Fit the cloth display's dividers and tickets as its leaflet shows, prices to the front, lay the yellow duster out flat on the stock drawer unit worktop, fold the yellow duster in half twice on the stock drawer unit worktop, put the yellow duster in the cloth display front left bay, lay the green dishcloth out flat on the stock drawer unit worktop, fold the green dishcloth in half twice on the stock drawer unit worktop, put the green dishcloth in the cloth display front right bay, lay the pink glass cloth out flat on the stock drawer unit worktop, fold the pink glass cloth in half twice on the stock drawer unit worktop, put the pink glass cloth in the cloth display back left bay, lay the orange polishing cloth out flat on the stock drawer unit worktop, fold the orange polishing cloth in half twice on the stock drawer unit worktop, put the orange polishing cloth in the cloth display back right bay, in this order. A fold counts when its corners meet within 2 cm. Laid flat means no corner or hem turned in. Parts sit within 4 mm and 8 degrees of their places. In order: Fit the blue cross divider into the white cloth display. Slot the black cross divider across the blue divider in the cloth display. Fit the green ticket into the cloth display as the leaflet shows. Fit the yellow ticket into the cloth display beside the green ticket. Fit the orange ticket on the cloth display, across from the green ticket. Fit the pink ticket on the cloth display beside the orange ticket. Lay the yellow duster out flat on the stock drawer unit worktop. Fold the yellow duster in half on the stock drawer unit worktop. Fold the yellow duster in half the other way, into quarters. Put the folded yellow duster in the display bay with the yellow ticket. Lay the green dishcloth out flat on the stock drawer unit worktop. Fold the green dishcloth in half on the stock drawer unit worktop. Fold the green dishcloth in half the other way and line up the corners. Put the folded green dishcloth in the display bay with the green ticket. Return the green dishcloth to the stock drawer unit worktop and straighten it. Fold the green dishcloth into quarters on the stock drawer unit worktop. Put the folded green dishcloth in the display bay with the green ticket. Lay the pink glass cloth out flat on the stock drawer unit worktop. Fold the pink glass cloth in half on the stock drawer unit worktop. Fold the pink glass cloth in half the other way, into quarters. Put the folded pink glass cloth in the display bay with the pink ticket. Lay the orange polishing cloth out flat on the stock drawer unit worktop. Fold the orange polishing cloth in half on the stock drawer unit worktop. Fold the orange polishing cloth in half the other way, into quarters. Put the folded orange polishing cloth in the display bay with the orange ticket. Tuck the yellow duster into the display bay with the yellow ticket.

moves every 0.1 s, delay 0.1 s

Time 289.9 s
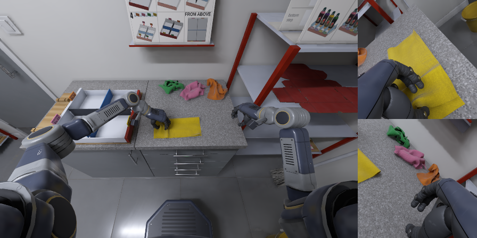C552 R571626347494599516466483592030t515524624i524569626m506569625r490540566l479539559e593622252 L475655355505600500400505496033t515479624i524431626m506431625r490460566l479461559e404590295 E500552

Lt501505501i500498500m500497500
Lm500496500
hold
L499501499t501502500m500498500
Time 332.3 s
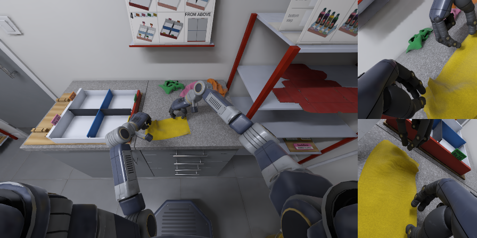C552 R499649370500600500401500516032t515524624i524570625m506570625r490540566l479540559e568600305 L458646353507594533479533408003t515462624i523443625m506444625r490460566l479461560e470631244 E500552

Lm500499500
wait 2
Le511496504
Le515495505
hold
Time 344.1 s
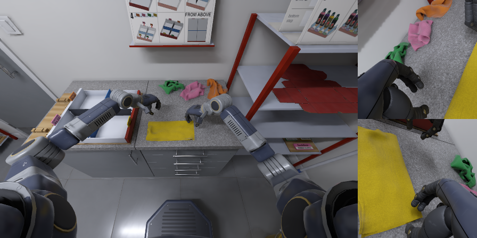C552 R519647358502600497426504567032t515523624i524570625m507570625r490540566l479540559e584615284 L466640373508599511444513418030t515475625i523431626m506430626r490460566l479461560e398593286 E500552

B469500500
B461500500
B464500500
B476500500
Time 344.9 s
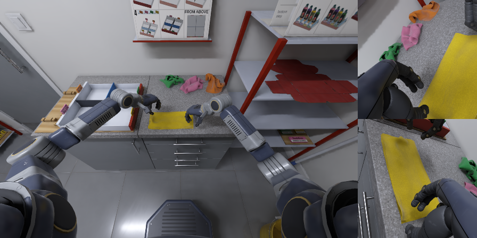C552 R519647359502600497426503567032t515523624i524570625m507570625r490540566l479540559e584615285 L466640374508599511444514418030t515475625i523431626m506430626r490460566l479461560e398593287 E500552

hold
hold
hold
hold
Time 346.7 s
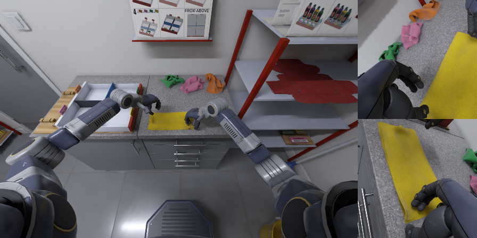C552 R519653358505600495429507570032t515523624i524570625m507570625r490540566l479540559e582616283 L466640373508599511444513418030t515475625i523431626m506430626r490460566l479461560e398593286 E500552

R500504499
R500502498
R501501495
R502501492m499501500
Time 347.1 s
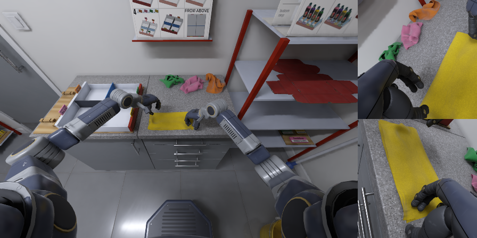C552 R519655358505600495429507570032t515523624i524570625m507570625r490540566l479540559e582617282 L466640373508599511444513418030t515475625i523431626m506430626r490460566l479461560e398593286 E500552

R504501489
R505500487
R505500485
R505501484
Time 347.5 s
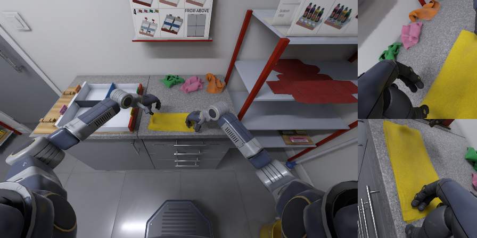C552 R521655353505600495429507570032t515523624i524570625m506571625r490540566l479540559e583619277 L466640373508599511444513418030t515475625i523431626m506430626r490460566l479461560e398593286 E500552

R505500485
R505500485
R504500485
R504500485
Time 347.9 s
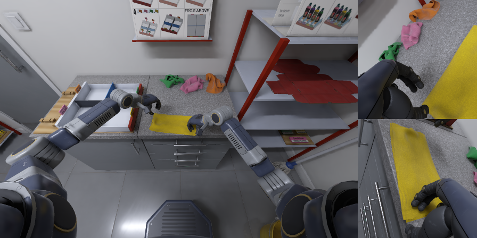C552 R523655347505600495429507570032t515523624i524570625m506571625r490540566l479540559e583622270 L466640374508599511444513418030t515475625i523431626m506430626r490460566l479461560e398593286 E500552

R504500487m501500501
R504500489
hold
hold
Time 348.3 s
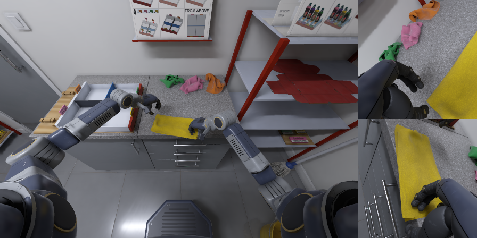C552 R524655342505600495429507570032t515523624i524570625m507570626r490540566l479540559e582624266 L466640374508599511444513418030t515475625i523431626m506430626r490460566l479461560e398593286 E500552

hold
R501500497502500502500t500498500i500502500m500503500 L502499499499501501500
R502499495505501505500t500496500i500505500m500505500 L505499499499503501500
R503498494508502508500t500495500i500505500m499507500 L508499499499505501500
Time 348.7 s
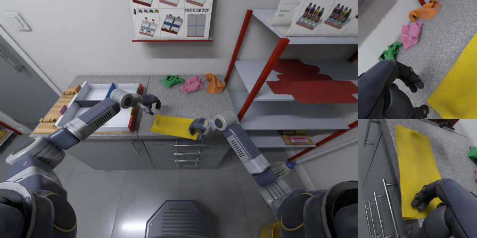C552 R524655342503600497429504570034t515522624i524571625m507571625r490540566l479540559e581626262 L466640373507599510443512419030t515475625i523431626m506430626r490460566l479461560e398593287 E500552

R503499493510502510500 L511499499498507502500
R503501494510502510500t500497500i500502500m500502500 L514499499498508502500
R502503495510502510500t500498500i500502500m500501500 L516500499499509502500
R501504495510501509500 L517500499499509501500
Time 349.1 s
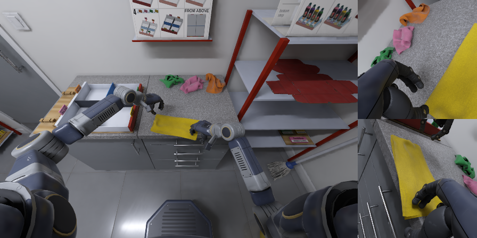C552 R525655340488599512432483572044t515518624i524576625m506577626r490540566l479540559e568633244 L471640374506600507434509425030t515475625i523431626m506430626r490460566l479461560e402591292 E500552

R501503496510501509500t500498500i500502500 L516500500499508501500
R501503497511502509500m500501500e417496485 L515500500499508501500
R500504495511502509500t500499500m500500499e431490491 L516500499499509501500
R499505494511501509500e456489494 L520501498499511502500
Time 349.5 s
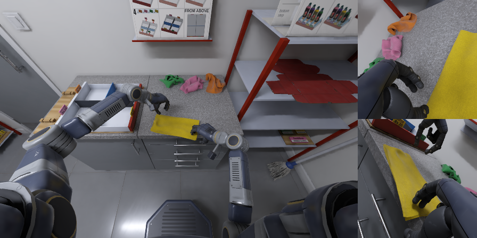C552 R525656340474593528438462569047t515516624i524578625m506578626r490540566l479540559e535631236 L478640374505600504425506435030t515475625i523431626m506430626r490460566l479461560e407590297 E500552

R500505496511502509500t500501500i500499500m500499500 L524502497499512502500
R501505498511502509500t500504500i500498500m500498500 L527502496499513502500
R500505498511502509500t500501500i500499500m500500501 L528503495499513502500e521496514
R500505497511502509500t500505500i500498500m500498500 L527503495499513502500e522495514
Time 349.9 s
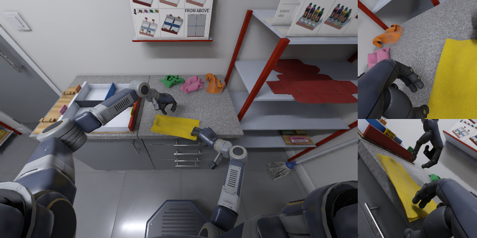C552 R524658339463582544447443563044t515518624i524577625m506577625r490540566l479540559e525628234 L488641373502600502413503450030t515475625i523431626m506430626r490460566l479461560e415589303 E500552

R499505497511502509500t500501500i500499500m500499500 L526503495499513502500e524497513
R499503498510501508500t500503500i500498500m500498500 L522501497500511501500e521498510
R500502499507501505500t500499500i500499500 L517500497500508501500
R500501499504501503500 L510500498500505500500
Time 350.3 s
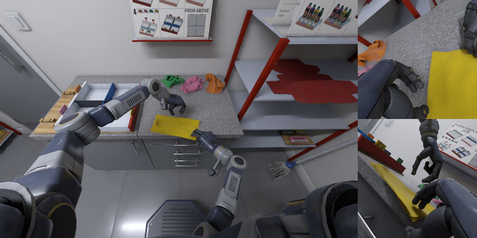C552 R523660339455569556457428554040t515520624i524575625m506575625r490540566l479540559e522627235 L499643372500600500406500466030t515475625i523431626m506430626r490460566l479461560e424587307 E500552

hold
R500500499t500499500m500501500
hold
hold
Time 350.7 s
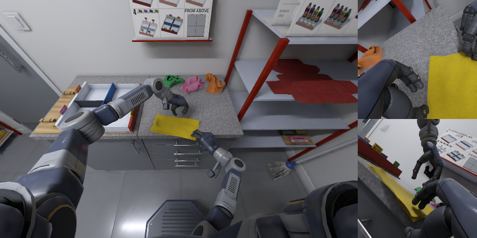C552 R523660339454567558459426553042t515519624i524575625m506575625r490540566l479540559e522627235 L500643371500600500405500469030t515475625i523431626m506430626r490460566l479461560e425588308 E500552

hold
R499499500t500505500i500495500m500495500
R498498501t500508499i500496500m500496499
R498496502t500503500m500497500
R498495502t500507500i500492500m500492500
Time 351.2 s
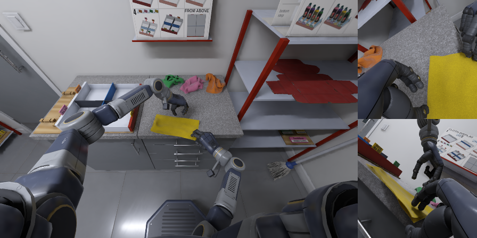C552 R523659340454567558458426553032t515524624i524571625m506572625r490540566l479540559e522627235 L500643371500600500405500469030t515475625i523431626m506430626r490460566l479461560e424588307 E500552

R498495502t500509500i500489500m500489500
R497496502t500506499i500497499m500497499
R498496502t501518495i499491497m500492497r500501498l500500498
R498496501t500502500i500496500m500496500r499500500l500500501
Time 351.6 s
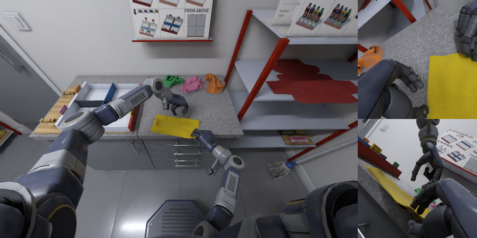C552 R521657341454567558458426553014t515534623i524562624m506564624r490540565l479540559e523627235 L500643371500600500405500469030t515475625i523431626m506430626r490460566l479461560e424588307 E500552

R499497500i500499501m500498501
Rt499495503i500499502m500498502
Rt500500501i500497500m500496500r500500501
Rt500503500i500495500m500495500
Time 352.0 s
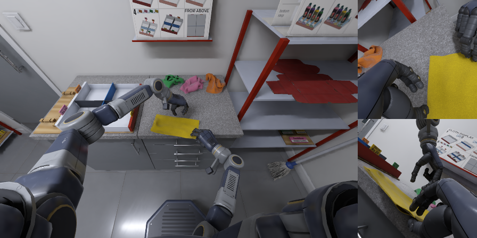C552 R521657341454567558458426553010t515534624i524559626m506559625r490540566l479539560e523627235 L500643371500600500405500469030t515475625i523431626m506430626r490460566l479461560e424588307 E500552

Rt500505500i500494500m500495500
Ri500495500m500496500
Rt500504500i500494500m500495500
Rt500505500i500493499m500494500
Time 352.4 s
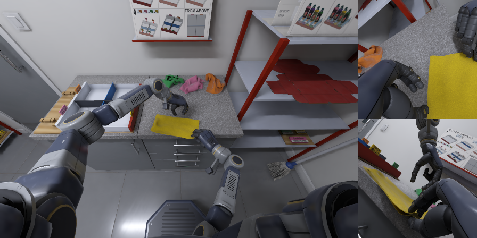C552 R521657341454567558458426553002t515537625i524553626m506554626r490540566l479539560e523627235 L500643371500600500405500469030t515475625i523431626m506430626r490460566l479461560e424588307 E500552

Rt500507499i500493498m500494499
Ri499495498m500496498
Rt502522492i496489496m499490494r500500498l500500498
Rt504535484i494484493m498484491r500500497
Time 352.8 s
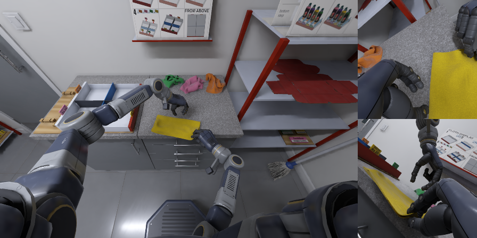C552 R521657341454567558458426553000t515537626i525551626m506552626r490540566l479539560e523627235 L500643371500600500405500469030t515475625i523431626m506430626r490460566l479461560e424588308 E500552

Rt506541478i492479490m498481489l501500497
Rr500500497
Rt506541478r500500497l501500497
Rt506541478m498481488r500500497
